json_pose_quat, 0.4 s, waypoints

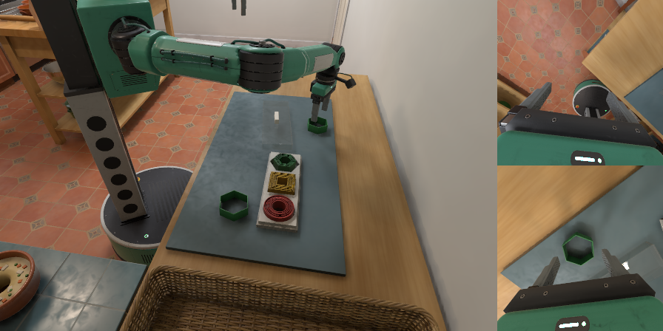R 646 -399 884, -1 -1 -100, -84 -55 1, 84. L 603 293 1080, 0 0 -100, 0 -100 0, 110. Base. Camera 42 -1161 1448, 29 69 -66, 92 -39 0
{"right": {"position": [0.646, -0.399, 0.884], "rotation": [0.007, 0.880, -0.476, -0.002], "gripper": 0.084}, "left": {"position": [0.603, 0.293, 1.080], "rotation": [0.000, 1.000, 0.000, -0.001], "gripper": 0.110}, "base": [0.000, 0.000, 0.000]}

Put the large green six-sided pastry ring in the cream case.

{"right": {"position": [0.648, -0.397, 0.881], "rotation": [0.006, 0.880, -0.475, 0.000]}, "left": {"position": [0.602, 0.293, 1.080]}}
